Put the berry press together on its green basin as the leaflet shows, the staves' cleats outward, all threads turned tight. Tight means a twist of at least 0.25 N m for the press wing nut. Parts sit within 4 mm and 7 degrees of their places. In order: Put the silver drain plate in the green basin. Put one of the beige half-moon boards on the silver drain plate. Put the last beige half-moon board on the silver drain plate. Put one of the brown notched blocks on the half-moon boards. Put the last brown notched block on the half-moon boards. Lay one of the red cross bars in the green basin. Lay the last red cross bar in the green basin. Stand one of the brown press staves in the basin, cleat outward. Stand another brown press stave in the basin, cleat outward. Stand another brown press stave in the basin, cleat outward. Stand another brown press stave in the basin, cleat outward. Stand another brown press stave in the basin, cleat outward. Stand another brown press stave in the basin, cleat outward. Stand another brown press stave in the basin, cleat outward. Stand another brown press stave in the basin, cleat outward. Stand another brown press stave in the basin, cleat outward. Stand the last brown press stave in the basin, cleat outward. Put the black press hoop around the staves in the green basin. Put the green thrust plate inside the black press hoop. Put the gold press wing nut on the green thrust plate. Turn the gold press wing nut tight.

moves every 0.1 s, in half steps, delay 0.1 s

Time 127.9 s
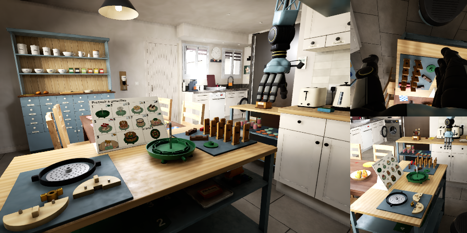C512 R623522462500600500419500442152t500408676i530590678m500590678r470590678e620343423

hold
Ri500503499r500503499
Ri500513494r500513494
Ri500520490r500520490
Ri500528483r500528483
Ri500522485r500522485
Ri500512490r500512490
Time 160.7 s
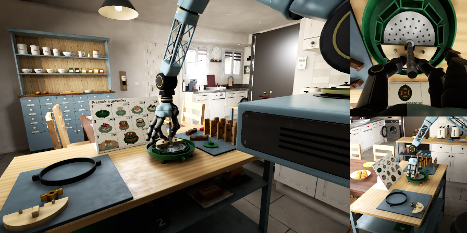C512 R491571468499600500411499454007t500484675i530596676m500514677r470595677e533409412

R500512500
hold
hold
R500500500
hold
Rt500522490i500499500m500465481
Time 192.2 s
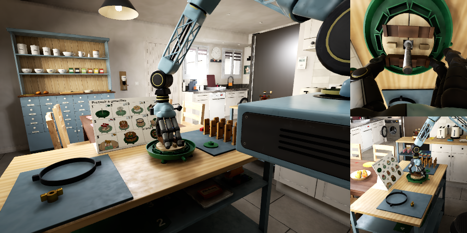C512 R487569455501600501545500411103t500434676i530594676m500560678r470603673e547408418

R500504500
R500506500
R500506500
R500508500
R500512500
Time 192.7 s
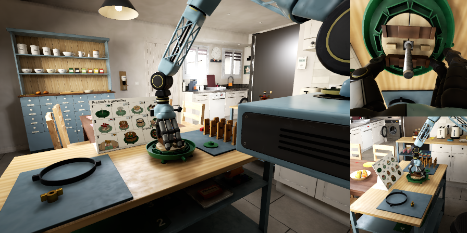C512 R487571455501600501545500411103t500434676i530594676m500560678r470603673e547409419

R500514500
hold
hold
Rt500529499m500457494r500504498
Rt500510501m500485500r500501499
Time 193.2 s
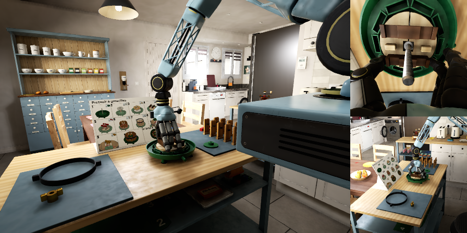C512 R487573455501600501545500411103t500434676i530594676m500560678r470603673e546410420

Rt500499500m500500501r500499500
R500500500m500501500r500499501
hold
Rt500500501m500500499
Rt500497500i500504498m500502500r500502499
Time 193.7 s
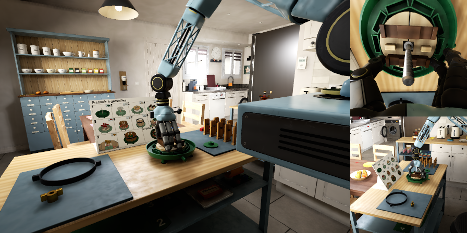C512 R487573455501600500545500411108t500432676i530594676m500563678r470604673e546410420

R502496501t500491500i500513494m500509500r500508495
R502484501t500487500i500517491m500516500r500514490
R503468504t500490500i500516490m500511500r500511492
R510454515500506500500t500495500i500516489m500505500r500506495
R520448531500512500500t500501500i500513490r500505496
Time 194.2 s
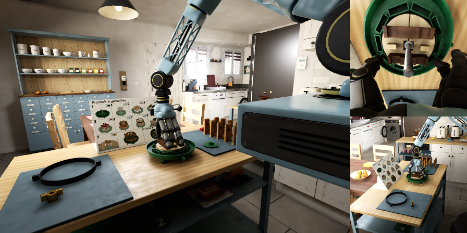C512 R488568455501600501545500411133t500420676i530612667m500576678r470614666e547408419

R537448558500520500500i500510492m500499500r500505496e539476496
R552452582499528502500t500503500r500507494e546484504
R568470602499534502500r500505496
R573488614500538500500r500505496
R576498617500538500500
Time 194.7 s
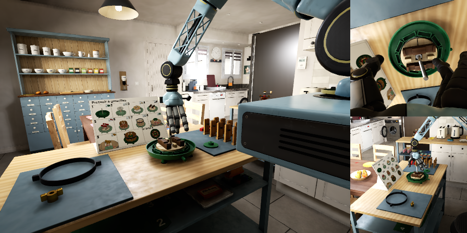C512 R500558474500600500523500403130t500422676i530624658m500575678r470617664e557404419

R576500617500538500500r500505496
R578500618500538500500r500505496
R578502618501538498500
R576502617503538499500
R574502616503536499500
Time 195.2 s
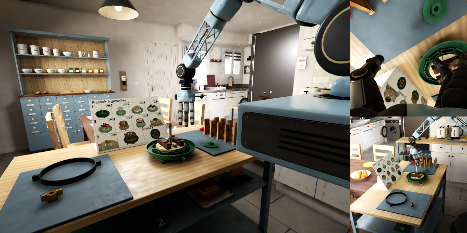C512 R520558504501600499489499401129t500423676i530624657m500575678r470624658e567413429

R577506615502536501500
R576512617502538501500
R574520616502538501500
R572526615503536499500
R571534610503536499500
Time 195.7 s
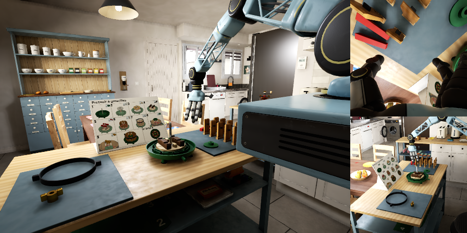C512 R539560534500600499457499410129t500423676i530624657m500575678r470625657e574430440

R567538604503534499500
R557536589503530499500
R545530574503524499500
R530522550503516499500
R520514531503510499500
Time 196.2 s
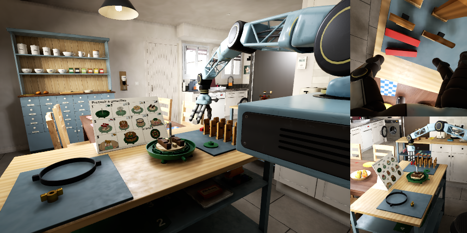C512 R555569557500600499435499424129t500423676i530624657m500575678r470625657e576457450

R510512519
R507514513
R505516507
R503516504
hold
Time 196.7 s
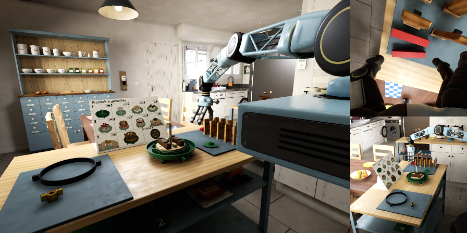C512 R557572560500600500433500426129t500423676i530624657m500575678r470625657e577468452

hold
R500500500
hold
hold
R498516499t500503500m500496500
R498532499t500505500m500495500
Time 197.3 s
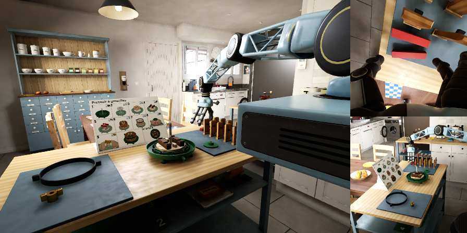C512 R557573561500600500433500426129t500423676i530624657m500575678r470625657e576469452

R498544499m500494500
R500538500m500494500
R501528498t500502500m500494500
R501522498t500502500m500494500
Rt500503499m500494500
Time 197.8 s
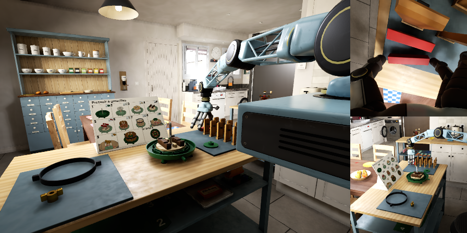C512 R557582560500600500433500426115t500428676i530624657m500566678r470625657e576475453

Rt500503499m500494500
Rt500504500m500494501
R500500500t500504500m500494500
Rt500506501i500499501m500489500r500499501
Rt500520501i500494505m500469497r500495505
Rt500533499i500493506m500451491r500493506
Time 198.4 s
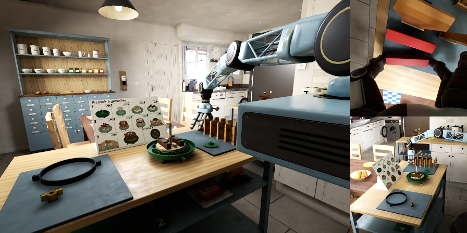C512 R557583560500600500433500426106t500431676i530624658m500560678r470624657e576476453

R500498500t500537498i500492506m500447489r500492507
R500490500t500539497i500492506m500445487r500491507
R498480499i500492506r500493505
R497472496i500492505r500494504
R497466494i500492505r500495503
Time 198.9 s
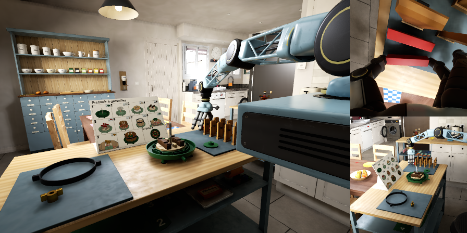C512 R557581560500600500433500426103t500433676i530612667m500559678r470611668e576474452

R496452491500502500500i500492505r500495503
R490434485500506500500i500492505m500444487r500494503
R478414468499508502500i500492505r500494503e510404485
R467408451497510501500i500494503r500494503e505386473
R453428430498510499500r500494503e495380466
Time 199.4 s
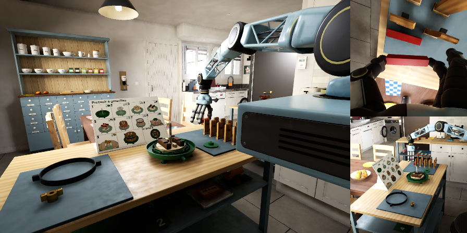C512 R553565556500600500430500429103t500433676i530600674m500559678r470603673e577458450

R438460413498510499500
R427486398498510499500i500498501r500495502
R425494390499510502500
R420498385499510502500
R419498384497512501500
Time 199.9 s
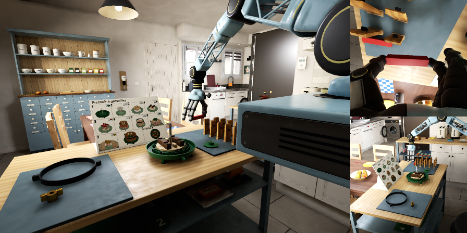C512 R537558532500600501424500435103t500433676i530596676m500559678r470595676e573430440

R419500384498512499500
R420500385498512499500
R420498385497510501500
R420498385497510501500
R420500385497510501500
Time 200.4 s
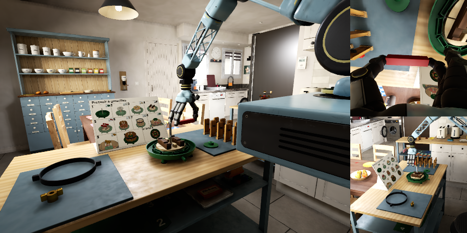C512 R516558503500600500417500444103t500433676i530596676m500559678r470595676e561414428

R420498385498512499500
R422498391500512500500
R426500395500510500500
R439506414497508501500
R455512435497506501500
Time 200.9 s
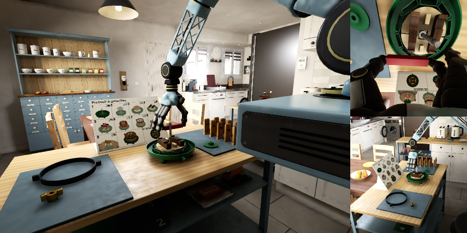C512 R496558475500600501412500452103t500433676i530596676m500559678r470595676e547404415

R473516461
R486516479
R494516490
R497516496
R498512499
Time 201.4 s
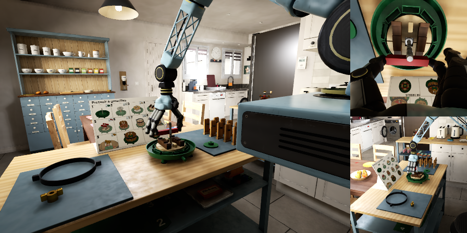C512 R491562467499600500411499454103t500433676i530596676m500559678r470595676e542404412

R500506500
hold
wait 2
R499502497
R499504497
R499506497500498500500
